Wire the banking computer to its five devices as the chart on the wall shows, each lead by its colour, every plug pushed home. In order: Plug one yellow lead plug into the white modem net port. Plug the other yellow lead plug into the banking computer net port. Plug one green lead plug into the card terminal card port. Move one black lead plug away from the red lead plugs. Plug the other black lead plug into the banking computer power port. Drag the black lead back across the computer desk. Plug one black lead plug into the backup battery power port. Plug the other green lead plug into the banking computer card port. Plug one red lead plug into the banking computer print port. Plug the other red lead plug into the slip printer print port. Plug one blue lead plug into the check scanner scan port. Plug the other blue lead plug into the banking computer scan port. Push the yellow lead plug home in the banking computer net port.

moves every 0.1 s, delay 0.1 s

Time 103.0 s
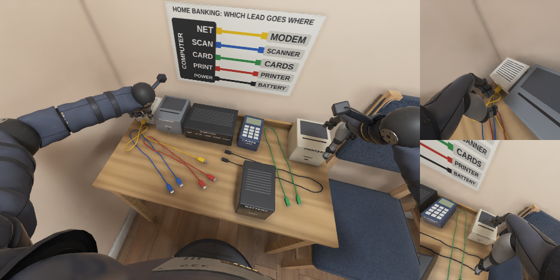C555 R588607333487599505540500592096t515488623i523606624m506606625r490541566l479539560e621599248 L435637385509599513581500442023t515472624i524434625m506434625r490459565l479461559e395576309 E509554

L534495478499530500500r500501501
L535498478500529500500
L535500477500529500500
L534500477499530499500
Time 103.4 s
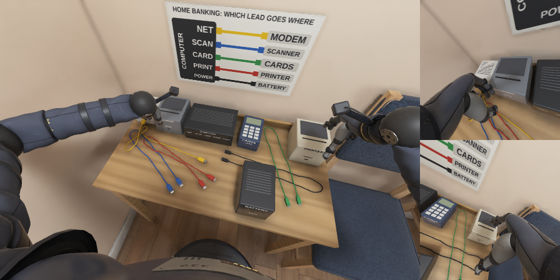C555 R588607333487599505540500592096t515488623i523606624m506606625r490541566l479539560e621599248 L449634377513599508552500415023t515472624i524434625m506434625r490460566l479460559e390573305 E509554

L534501478499530499500
L534505478500529500500
L535511478500529500500
L535522478500529500500
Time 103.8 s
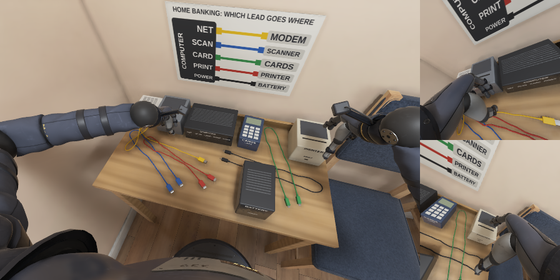C555 R588607333487599505540500592096t515488623i523606624m506606625r490541566l479539560e621599248 L466636365514599500504500400023t515472624i524434625m506434625r490460566l479460559e389573304 E509554

L533530479500528500500
L530532481499525499500
L526530483499521499500
L518523488500515500500
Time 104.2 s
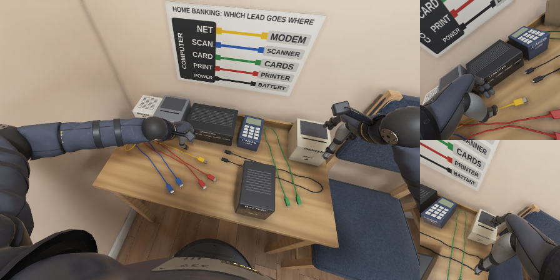C555 R588607333487599505540500592096t515488623i523606624m506606625r490541566l479539560e621599248 L480649356513599494464499407023t515472624i524434625m506434625r490460566l479460559e393577306 E509554

L511513493501509500500
L505506497500504499500
L501502499
L499500500500500500500
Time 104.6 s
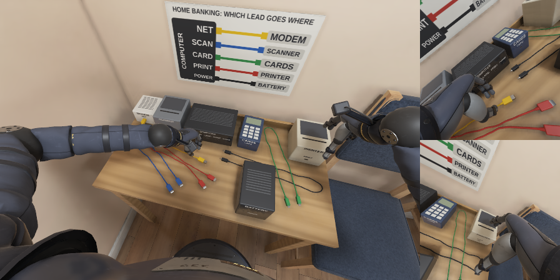C555 R588607333487599505540500592096t515488623i523606624m506606625r490541566l479539560e621599248 L485654353512599492452499412023t515472624i524434625m506434625r490460566l479460559e396580307 E509554

hold
L500500500t500503500i500497500m500497500
L503504498
L506509496
L509516495
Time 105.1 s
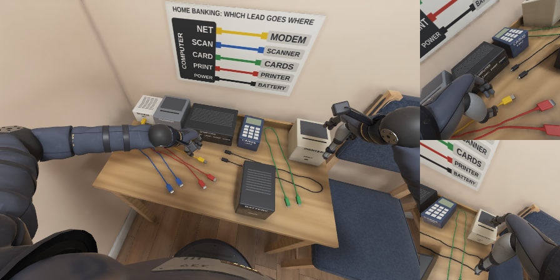C555 R588607333487599505540500592096t515488623i523606624m506606625r490541566l479539560e621599248 L485655353512599492452499412027t514474624i524432625m506432625r490460566l479460559e396580307 E509554

L512520494
L510519495
L506515497
L503510498
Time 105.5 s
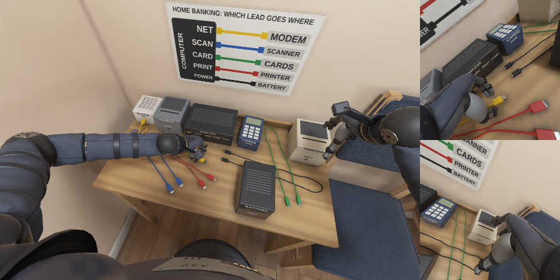C555 R588607333487599505540500592096t515488623i523606624m506606625r490541566l479539560e621599248 L489662351512599492452499412029t514475624i524431625m506431625r490460566l479460559e400586307 E509554

L501506499
hold
hold
hold
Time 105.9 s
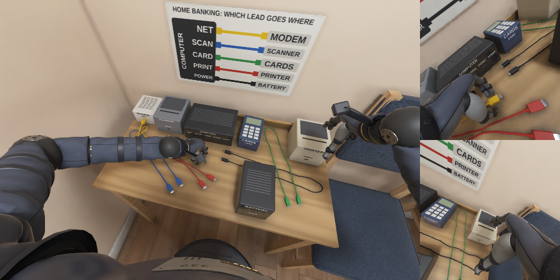C555 R588607333487599505540500592096t515488623i523606624m506606625r490541566l479539560e621599248 L490665350512599492452499412029t514475624i524431625m506431625r490460566l479460559e401588307 E509554

L500500500t501493500i500507500m500508500
Lt501489500i500510500m500511500
Li500510500m500510500
Lt500495499i499501500m500502499r500500499
L500500500t501485495i499505498m499506497r500500497l500500498
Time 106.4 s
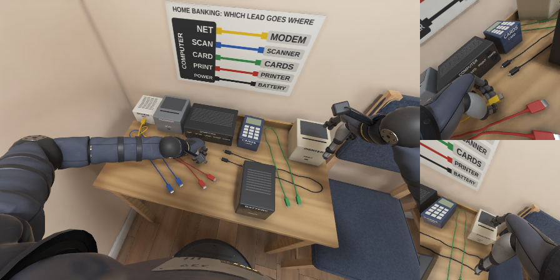C555 R588607333487599505540500592096t515488623i523606624m506606625r490541566l479539560e621599248 L490665350512599493452499412014t515468625i524439625m507440626r490460566l479460559e401588307 E509554

Lt503475489i498510496m499511494
Lt503475489i498512495m499512494r500500497l501500497
Lt503475489i498514495m499514493r500500497
L500498500t502476490l501499498
